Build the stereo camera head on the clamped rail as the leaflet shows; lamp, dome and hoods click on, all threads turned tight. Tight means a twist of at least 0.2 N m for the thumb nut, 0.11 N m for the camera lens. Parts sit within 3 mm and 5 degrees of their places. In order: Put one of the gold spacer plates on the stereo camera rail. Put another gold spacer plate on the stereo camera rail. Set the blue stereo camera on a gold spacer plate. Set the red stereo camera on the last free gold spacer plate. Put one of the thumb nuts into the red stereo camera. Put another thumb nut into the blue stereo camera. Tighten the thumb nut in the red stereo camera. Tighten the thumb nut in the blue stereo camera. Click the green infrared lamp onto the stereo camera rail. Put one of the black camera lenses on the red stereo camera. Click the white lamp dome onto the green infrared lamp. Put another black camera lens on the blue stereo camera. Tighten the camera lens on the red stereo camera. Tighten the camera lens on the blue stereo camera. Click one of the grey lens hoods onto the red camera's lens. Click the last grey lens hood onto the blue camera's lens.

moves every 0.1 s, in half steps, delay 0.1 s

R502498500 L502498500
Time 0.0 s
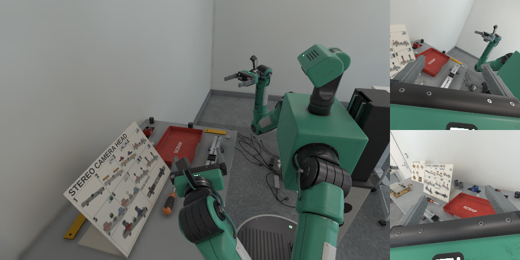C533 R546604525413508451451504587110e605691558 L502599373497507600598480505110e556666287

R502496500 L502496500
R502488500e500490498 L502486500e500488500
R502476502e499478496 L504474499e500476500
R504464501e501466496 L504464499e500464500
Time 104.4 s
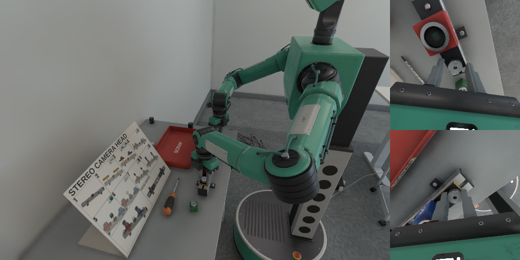C533 R531670498501600499573499568024e560623586 L509670417500600500575500434040e554589341

L502496502500390500500
L502498502500388500500
L502498502500388500500
L502498502500388500500
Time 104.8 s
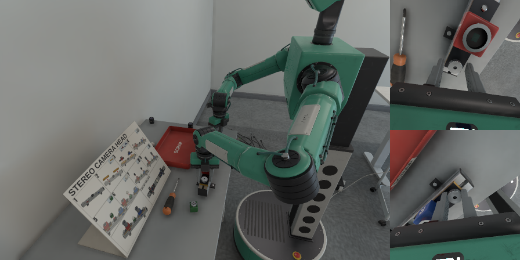C533 R531670498501600499573499568024e560623586 L509670417500600500599500510040e554589341

L502496502500394502500
L502480500500432502500
L502460498502474502500
L499446492505480505500
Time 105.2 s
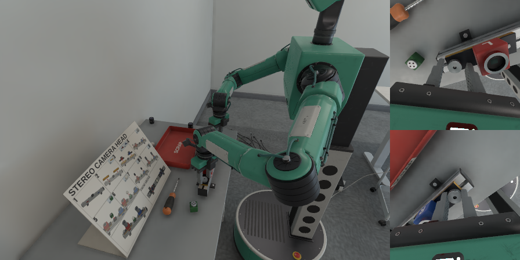C533 R531670498501600499573499568024e560623586 L509668417499600500570500572040e555590341

L495444481510468513512
L490464465513456518500
L486490450512450522500
L485510446510446523500
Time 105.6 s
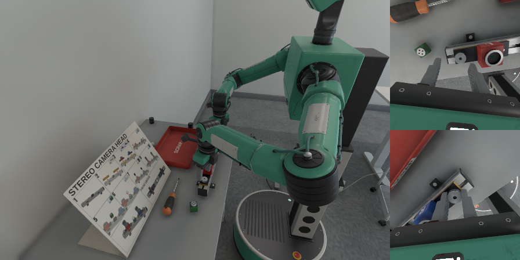C533 R531670498501600499573499568024e560623586 L507659411488599506547500588052e566582334

L485518448508446525500
L485524448506446527500
L487530447504448526500
L491534459501460520500
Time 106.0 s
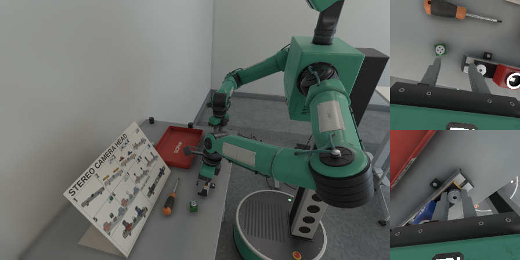C533 R531670498501600499573499568024e560623586 L503663400468595503509500600052e574578330

L496534476500476512500
L500522490
hold
hold
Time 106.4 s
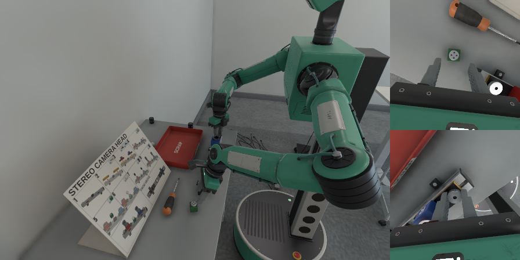C533 R531670498501600499573499568024e560623586 L502669395461592498494500600052e574579330

L502498502
R502498500500504500500
R502498500500536500500
R502498500498564500500
R502498500498548502500
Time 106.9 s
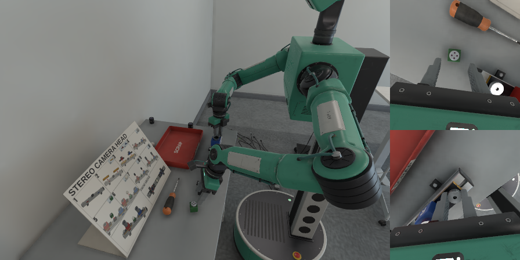C533 R530670498502600500580499560023e561624586 L502669395462592498494500600052e574579330

R502498500500522502500
hold
hold
R502500500498504500516 L494520499500492502500
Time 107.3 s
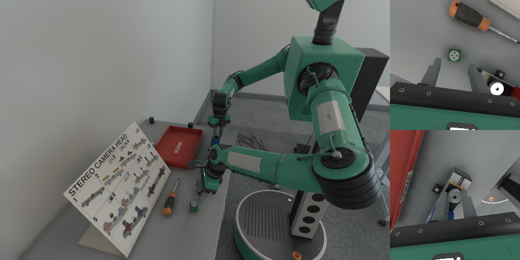C533 R531670498501600500591499543024e562626585 L502669395462592498494500600052e574579330

R502496502 L488542498500484502500
R503478504500502500500 L484548499500488500500
R502458512 L486540498e476522512
R506448539504498501500 L489532498e481514509
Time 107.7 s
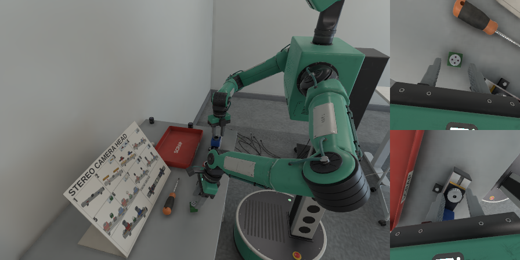C533 R531669498501600499591499541040e562626585 L499677394461592495487500599052e571583332

R510450573509498503500e501450559 L492522501500500500460e483512509
R512458597511498506500e509436578 L498510502500498500460
R511466608515496508500e514422585 L500500502500500502462
R512470612517494507500e523428579
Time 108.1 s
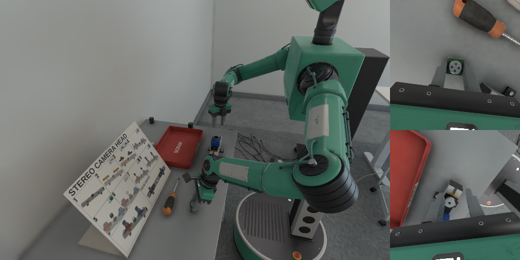C533 R531659511498600504591500542040e562616596 L497682394462592495486499599029e568586333

R512470612519494507500 L502500500500500500500
R512472612522494509500e540452569
R510472614522494511500e540430571
R510472614520496509500e548430569
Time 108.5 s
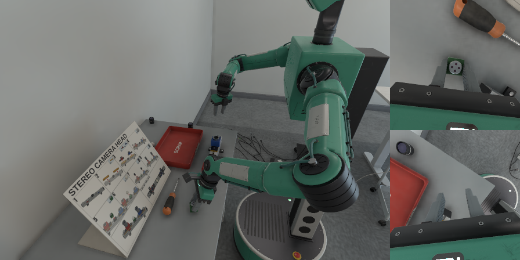C533 R533653535491598518589500547040e569603613 L497682394462592495486499599029e568585333

R510470612518496509500e559446565
R511472608518496509500
R511472604515496508500
R510478586511496506500
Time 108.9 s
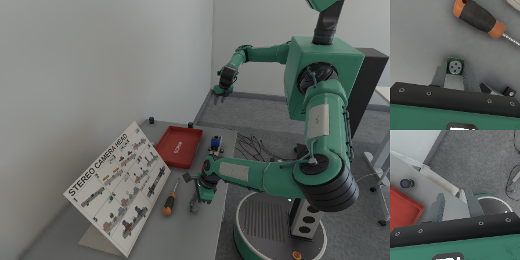C533 R535647558483594530587500550040e582591627 L497682394462592495486499599029e568585333

R508484562507498505500
R505490534504500501500
R502494512502500500500
hold
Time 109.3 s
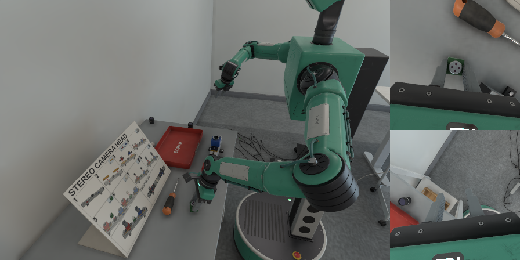C533 R536644572479591535586500551040e592587634 L497682394462592495486499599029e568586333

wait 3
R502500500
hold
R502500500
hold
hold
L502476500
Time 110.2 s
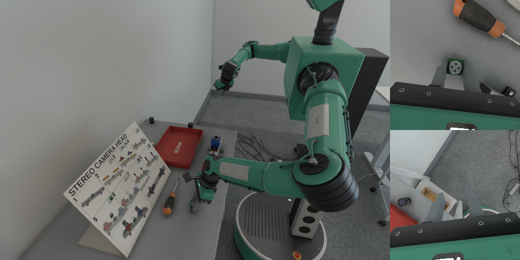C533 R536644572479591536586499551040e592587634 L497682394462592495486499599029e568586333

L502450500
L500422502500502500500
L503404504500506500500
L507392517500510500500
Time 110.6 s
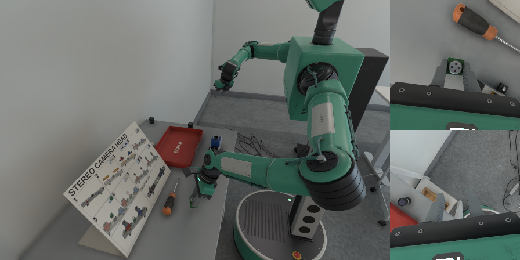C533 R536644572479591536586499551040e592587634 L497670394462592496487499599029e572580331

L514398534500512500500
L520416560498512500500
L528438583498514500500
L534462600500514500500
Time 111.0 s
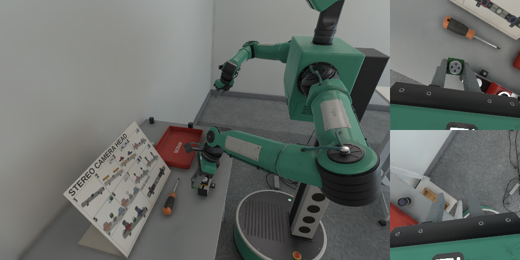C533 R536644572479591536586499551040e592587634 L500652401461592498495500600029e574577330

L536480608502514500500
L538488609500516500500e424538541
L538488609500516500500
L540488609500514500500
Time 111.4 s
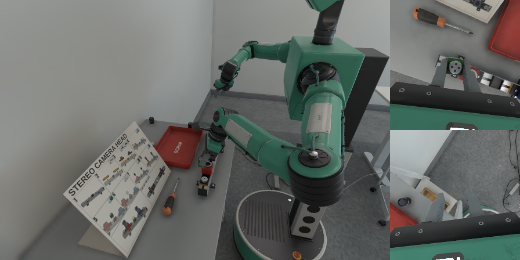C533 R536644572479591536586499551040e592587634 L507647423461592502506500600029e561584336

L540492609500514500500
L538502607500514500500
L537518601500514500500e424552581
L529550576500512500500e450548565
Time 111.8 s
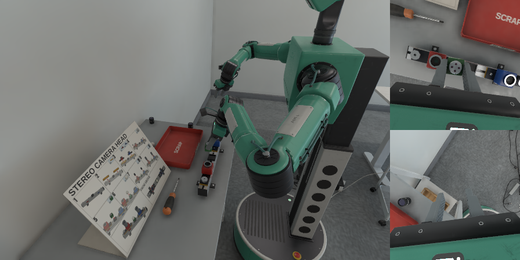C533 R536644572479591536586499551040e592587634 L514646446462592506517500599029e543595351

L520574549502510500500
L511576520502508500500
L507562503
L502534498
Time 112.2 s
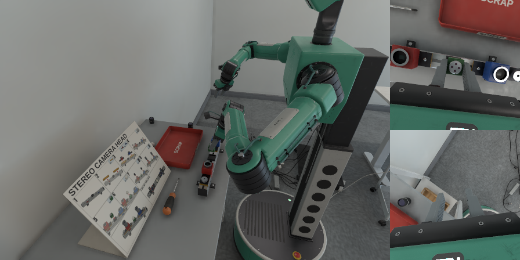C533 R536644573479591536586499551040e592587634 L518659458463592509524500597029e537605361

hold
hold
L502498500
hold
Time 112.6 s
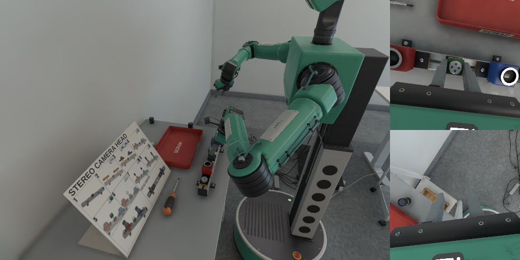C533 R536644572479591536586499551040e592587634 L518664458463592510524500597029e538607361

hold
L502498498
L501498496
hold
hold
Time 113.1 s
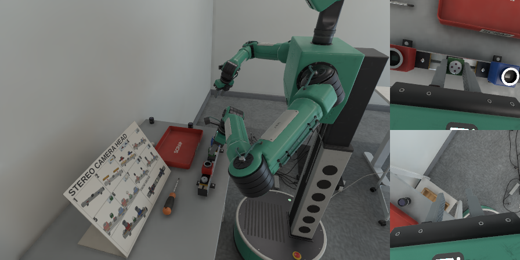C533 R536644572479591536586499551040e592587634 L518664458463592510524500597029e538607360

hold
L504508499498500498500
L506514499
L506514499500500498500
L504512499
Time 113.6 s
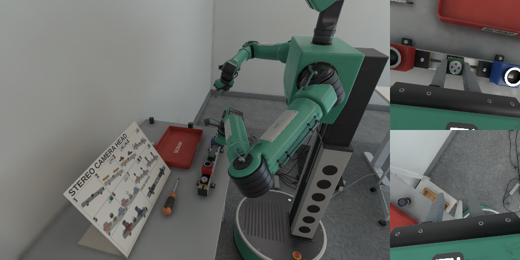C533 R536644572479591536586499551040e592587634 L519666458464593509524500597029e538608361

L502510500
L502510500
hold
hold
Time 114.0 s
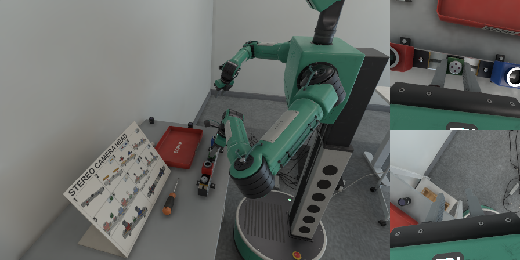C533 R536644572479591536586500551040e592587634 L519667458464593509524500597029e539608361

L502506500
L500502500
hold
L500500498
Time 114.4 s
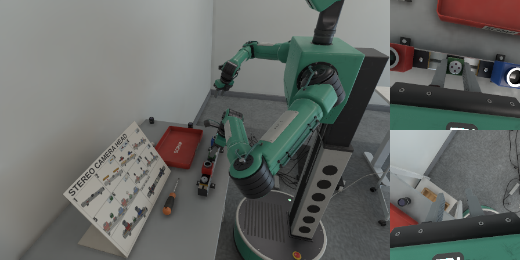C533 R536644572479591536586499551040e592587634 L519667458464593509525500597029e538608361

L502500498
L504500497
L506500499
hold
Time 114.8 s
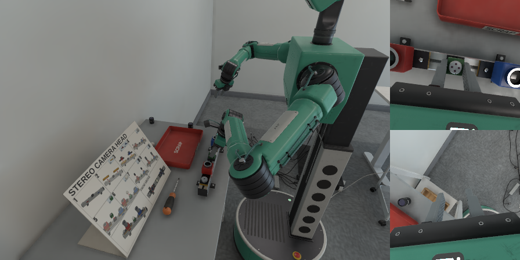C533 R536644572479591536586499551040e592587634 L519667457464593509525500597029e539608360

L504498501
hold
L502498502
hold
L502498500
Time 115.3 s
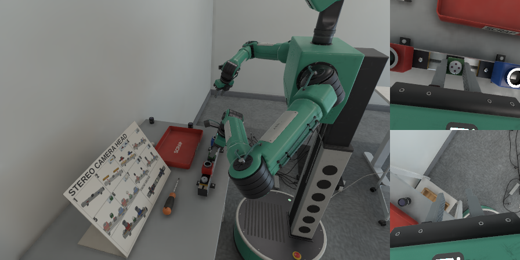C533 R536644572479591536586499551040e592587634 L519668458464593509524500597029e538608361

L502500498
L502504498
L502506500
L502504500
hold
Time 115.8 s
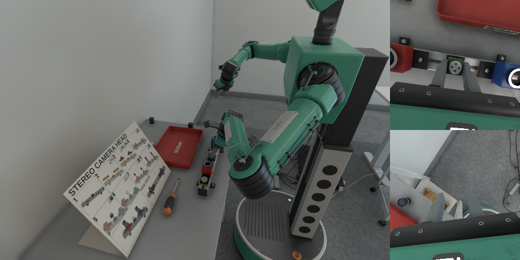C533 R536644572479591536586499551040e592587634 L519668458464593509525500597029e539609361

hold
L502506500
L502512500e496500503
L504520499
L502528500
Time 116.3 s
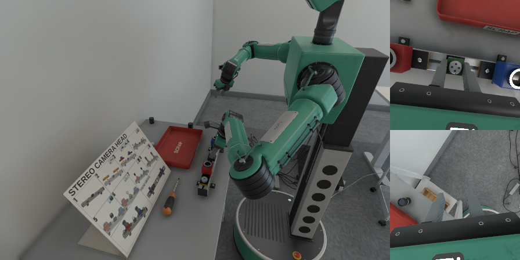C533 R536644572479591536586500551040e592587634 L519669458463593509524500597029e539609361

hold
hold
hold
hold
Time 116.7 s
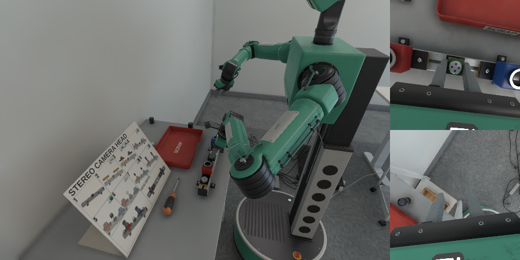C533 R536644572479591536586500551040e592587634 L519669458462592509524500597029e539609361

L504516497
L504506497500500498500
L504500499
L504496499
hold
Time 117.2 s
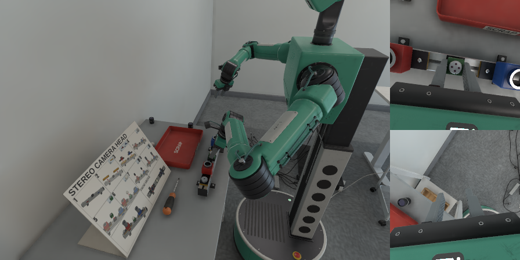C533 R536644573479591536586499551040e592587634 L519669458463592509524500597029e539609361

hold
hold
hold
L502496500500500498515
hold
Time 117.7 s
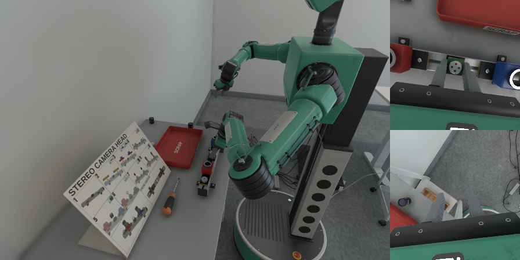C533 R536644572479591536586499551040e592587634 L519669458463592509524500597029e539609361

hold
hold
L502488500
L502468500
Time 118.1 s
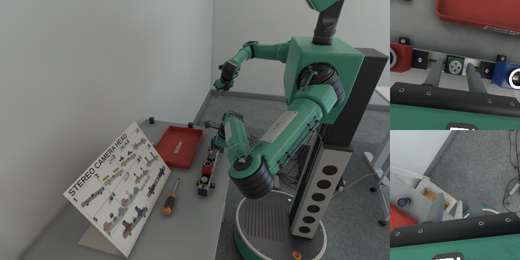C533 R536644572479591536586499551040e592587634 L519668458463593509524500597044e538608361

L502446502500496500500
L501424504498490498500e476474512
L494422525497484494500e456478540
L483440557498478490500
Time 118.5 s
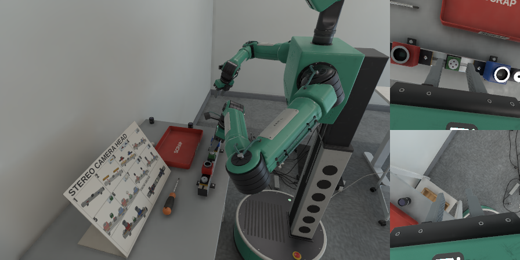C533 R536644572479591536586499551040e592587634 L519656458464593507520500598044e536605362

L475468581498472488500
L472498592498470488500
L473514596500468490509
L475520595502466489500
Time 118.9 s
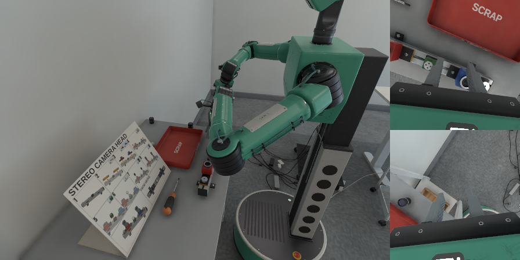C533 R536644573479591536586499551040e592587634 L512651476471596499499500600044e524607381

L475522593502466488500
L475524593502464488500e481522604
L473524596504464487500
L473522594506464489500
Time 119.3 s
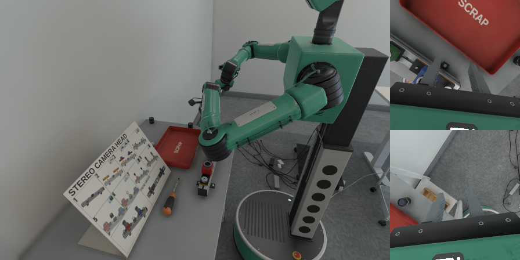C533 R536644573479591536586499551040e592587634 L506657496482598494473501596053e518614405

L473522594506464489500
L473524596507466491500
L471524596507468491500
L471524596509468490500
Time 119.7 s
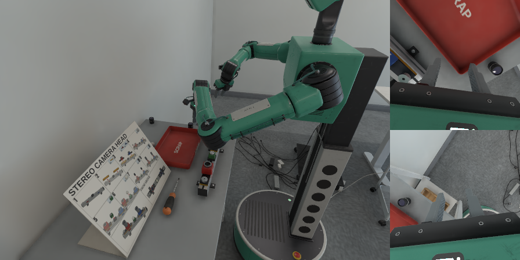C533 R536644573479591536586499551040e592587634 L499662520493600495447501585053e518618432

L473522594509470492500
L472522592507474495500
L474518577506480497500
L480514562506484499500
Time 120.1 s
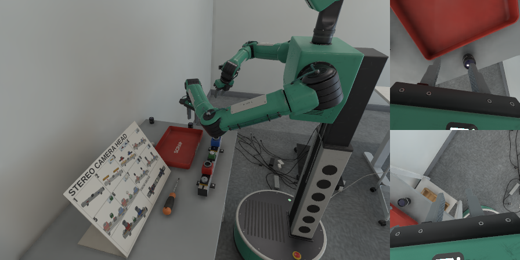C533 R536644573479591536586499551040e592587634 L493667537499600498432501574053e520618447

L486508539
L494502513502498502500
L498498498
L499498496
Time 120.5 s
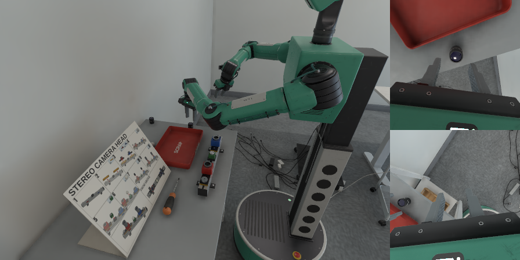C533 R536644573479591535586499551040e592587634 L491669545500600500428500570053e523616458

hold
L500512498
L497536496502498500500
L497550496
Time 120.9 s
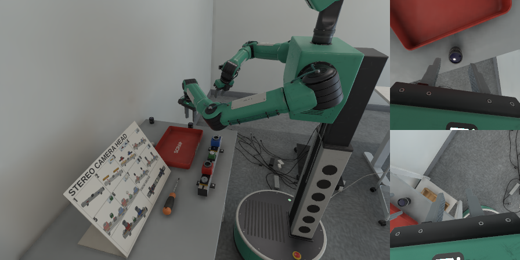C533 R536644573479591535586500551040e592587634 L490671545500600500428500570053e523616458

L500550498
L502542498
L502534498
L502520498
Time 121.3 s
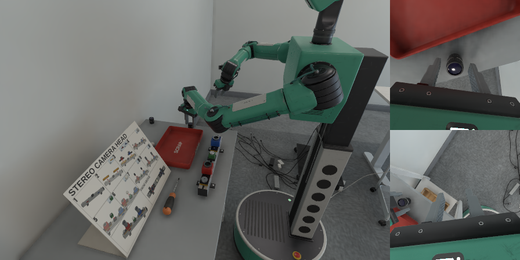C533 R536644573479591535586499551040e592587634 L490681545500600500428500569053e525620459

L502508498
hold
hold
L502498498500500502460
L502498498500500502460
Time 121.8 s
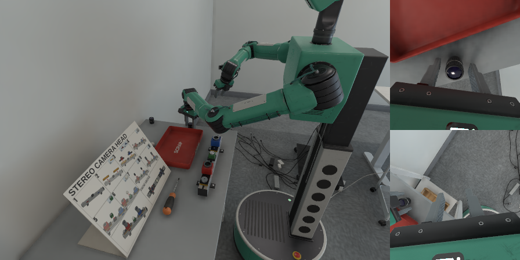C533 R536644573479591535586499551040e592587634 L490683545500600501428500569053e526621459

L502498498500500500460
L502498498500500500490
L502498498500500500490
L502498498500500500490
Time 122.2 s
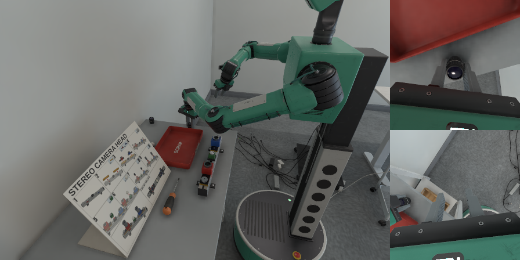C533 R536644573479591535586499551040e592587634 L490683545500600500428499569030e526621459

hold
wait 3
L502478498
L501456496
L501434494
